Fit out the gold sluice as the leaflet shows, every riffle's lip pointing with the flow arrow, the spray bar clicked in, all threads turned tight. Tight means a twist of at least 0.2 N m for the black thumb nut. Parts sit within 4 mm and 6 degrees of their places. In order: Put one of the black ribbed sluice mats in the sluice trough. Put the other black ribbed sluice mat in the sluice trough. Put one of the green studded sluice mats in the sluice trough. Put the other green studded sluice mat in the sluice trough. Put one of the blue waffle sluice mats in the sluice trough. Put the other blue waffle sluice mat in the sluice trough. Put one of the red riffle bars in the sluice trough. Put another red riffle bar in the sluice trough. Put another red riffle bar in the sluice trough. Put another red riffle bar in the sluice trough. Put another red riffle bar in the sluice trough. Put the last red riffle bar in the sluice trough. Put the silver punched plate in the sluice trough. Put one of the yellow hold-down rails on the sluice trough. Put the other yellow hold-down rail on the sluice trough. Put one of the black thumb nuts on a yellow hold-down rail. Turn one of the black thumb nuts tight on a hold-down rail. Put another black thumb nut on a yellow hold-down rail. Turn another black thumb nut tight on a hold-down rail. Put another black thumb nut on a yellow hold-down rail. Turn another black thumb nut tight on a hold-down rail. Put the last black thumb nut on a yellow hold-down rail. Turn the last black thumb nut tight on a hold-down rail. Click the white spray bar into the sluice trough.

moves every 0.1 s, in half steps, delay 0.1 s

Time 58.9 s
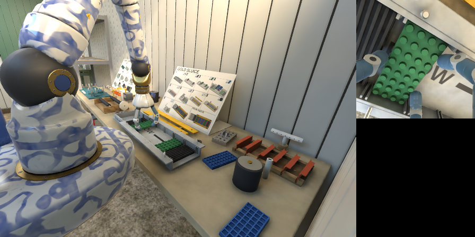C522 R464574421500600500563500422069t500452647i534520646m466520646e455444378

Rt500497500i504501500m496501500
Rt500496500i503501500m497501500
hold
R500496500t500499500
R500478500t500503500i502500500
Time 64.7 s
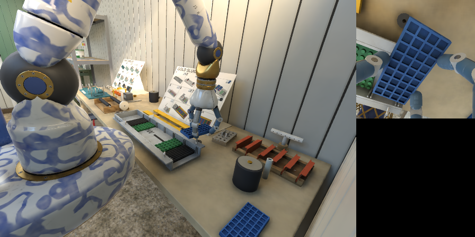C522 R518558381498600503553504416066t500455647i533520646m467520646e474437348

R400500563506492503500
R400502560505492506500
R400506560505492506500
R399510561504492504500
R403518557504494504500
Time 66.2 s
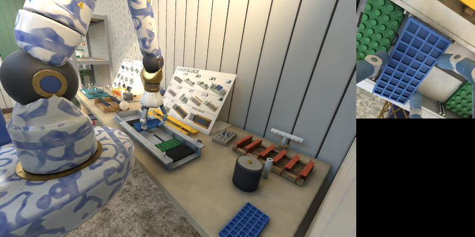C522 R473568407492599509562512422066t500454647i534519646m466520646e462437361

R500504500
R501504499
R500504500
R500504500
R500504500
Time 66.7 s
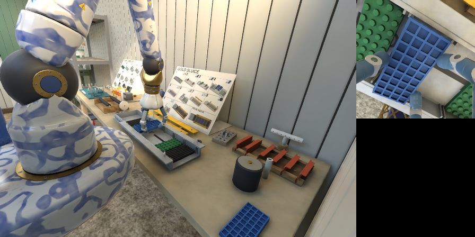C522 R473569408492599509562512422066t500454647i534519646m466520646e463437363

R503504497
R503504497
R502506496
R499510499499500499500
R497516503492500491500
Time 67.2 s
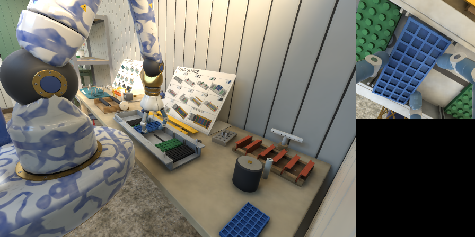C522 R473571407492599509562512422066t500454647i534519646m466519646e464438363

R495518507484500485500
R497516506486500488500
R499510501t500509499i498495500m501496500
Rt500503500i499498500m500498500
R500498500t500499500i501500500m499500500
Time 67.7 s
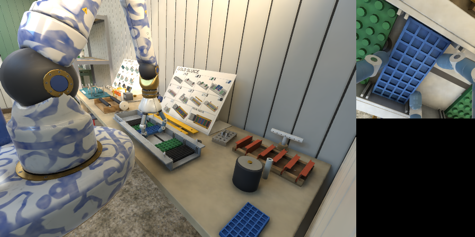C522 R473575408500600500562500422067t500454647i534519646m466520646e459441372

R500496500t500499500m499500500
R500496500t500498500i502500500m498501500
Rt500498500i503501500m497501500
Rt500497500i504501500m496501500
R500498500
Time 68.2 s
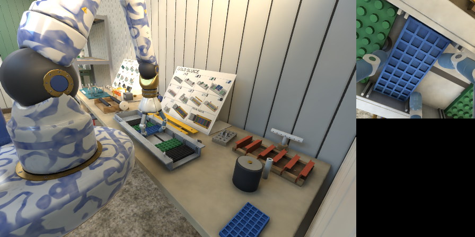C522 R473574408500600500562500422071t500452647i536521646m464521646e458440371

Rt500496500m499501500
R500496500
R500478500t500496500
R500456497i505503500m495503500
R509440483t500498500i507505500m493504500
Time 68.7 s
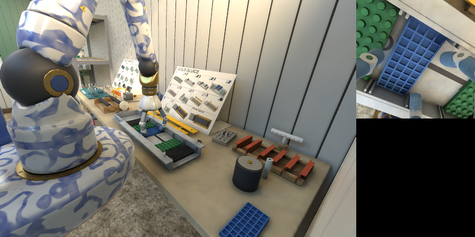C522 R473571408500600500562500422077t500448647i538521646m462522646e458439370

R522436468t500500499
R543448441t500501500m496502500
R561466416
R573482408
R577490407
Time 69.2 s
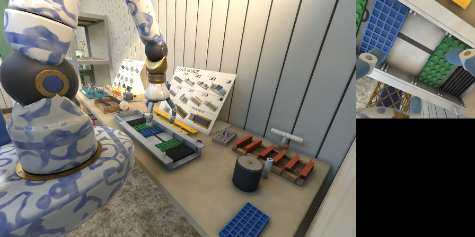C522 R483558393500600501562501422087t500448647i544526646m455526646e454431353

R579494405497498500500
R577498404
R575500401
R569500398
R563500395497500497500
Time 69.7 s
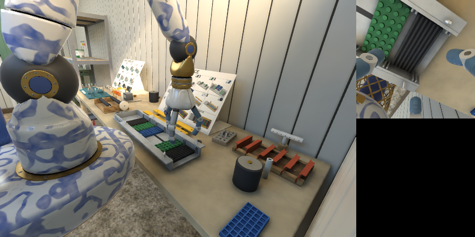C522 R503557367499600501563502422087t500448647i545526646m455526646e459430344

R559500393
R559502390e531506469
R561502392497498500500e538510467
R562504393
R563506395
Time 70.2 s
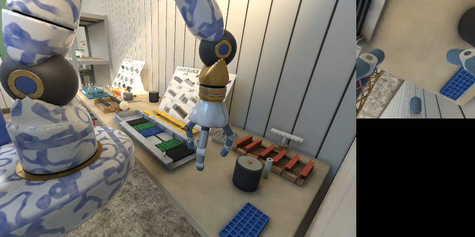C522 R520557339499600501564501423087t500448647i545526646m455526646e467432335

R563512398
R565520399
R560536409496500498500
R553548421
R536550448
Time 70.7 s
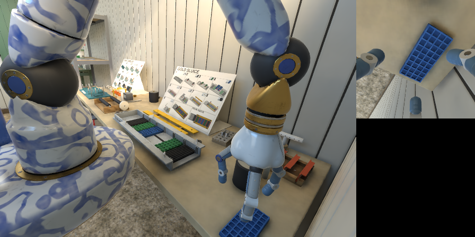C522 R536563313499600501564501423087t500448647i545526646m455526646e482439327

R516544477
R506526495
hold
hold
hold
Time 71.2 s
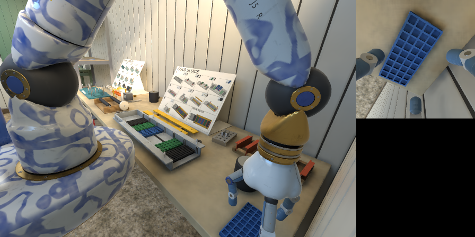C522 R540570308500600500564500423087t500448647i545526646m455526646e490445323

R500520506
R498540510
R500542508
R498534504
R499518501
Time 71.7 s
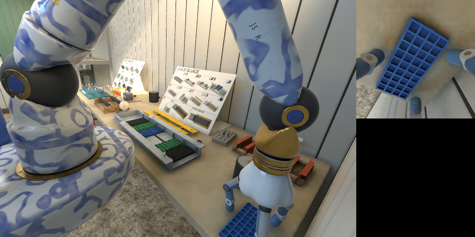C522 R540578309500600500564500423087t500448647i545526646m455526646e494449323

hold
R500500500
hold
Rt500503500i497498500m503498500
Rt500508500i492496500m507496500
Rt500501500i498499500m502499500
Rt500505500i494497500m506497500
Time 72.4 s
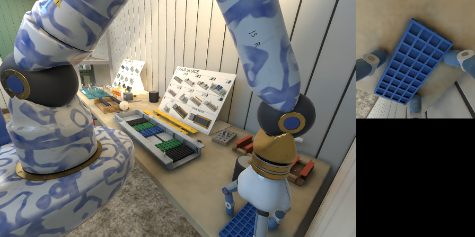C522 R540579309500600500564500423078t500452647i540524646m459524646e495450323

Rt500509499i490494499m511494499
Ri489494499
Rt500510498i490494498m510494498
Rt500511498i492494498m507494498
Rt500512498i494493498m506493498
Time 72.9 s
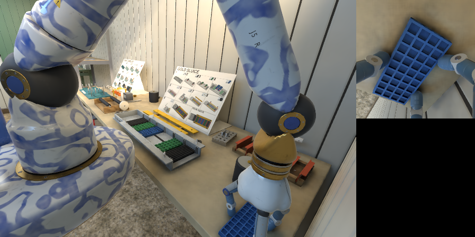C522 R540579309500600500564500423065t500455646i532521646m468521646e495450323

Rt500511499m504493499
Ri496492499
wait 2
R500476500
R500448500i496491498m503493499
R497418503
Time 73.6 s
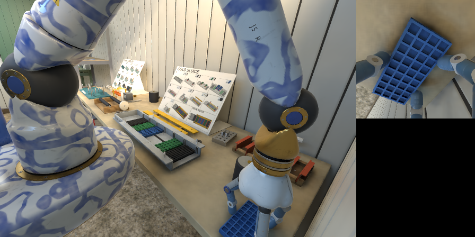C522 R540576309500600500564500423065t500455647i532521646m468520646e494449323

R492400512501500501500
R473410541i497491499m502493499
R453432570503500503500
R444450590
R440462597504500504500
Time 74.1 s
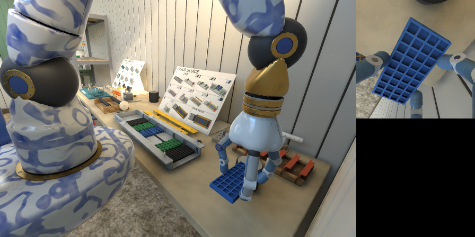C522 R533554320500600501564501423065t500455647i533520646m468520646e477436329

R438474601504500504500i497492499m501493500
R440480602504500504500
R440486602504500504500
R441494604504500504500
R439504605505500506500
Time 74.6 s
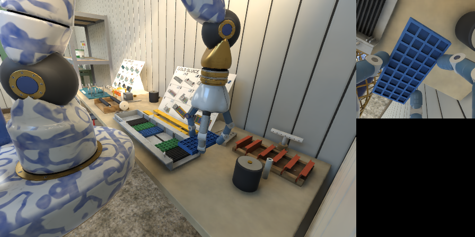C522 R516548347497600503564504423065t500455647i533520646m468520647e461430335

R439512605507500505500
R440522602506500503500
R435530598504500504500
R434540594504500504500e517510528
R433546589506500503500e524512532
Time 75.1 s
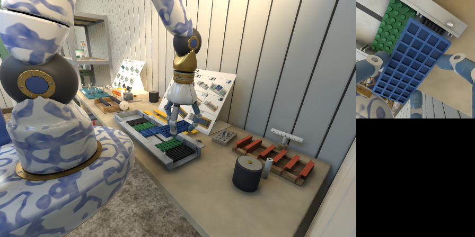C522 R499554374494600506563508423065t500455647i533520646m468520647e458430341

R436550584506500503500e527516543
R439550578506500503500
R454542562
R470528541504500502500
R485514519
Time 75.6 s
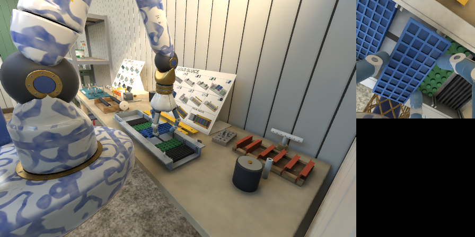C522 R485566393493599508563511423065t500455647i533520646m468520647e464434353

R495504507
hold
hold
R499502501
R497506503
R499506501
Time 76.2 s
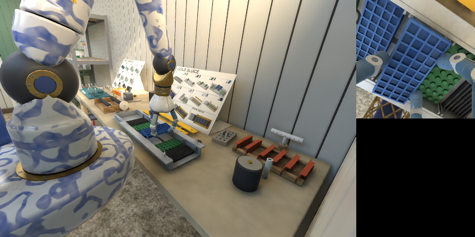C522 R483567395492599509563512423065t500455647i533520646m468520647e465435355

R500506500
R500504500
R500504500
R500504500
R500504500
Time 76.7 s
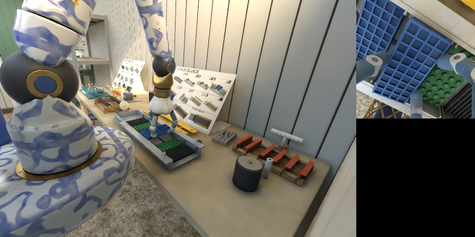C522 R483569395492599509563512423065t500455647i533520646m468520647e466436356

R501504499
R503504497
R503506497
R499510499497500500500
R497516503489500491500
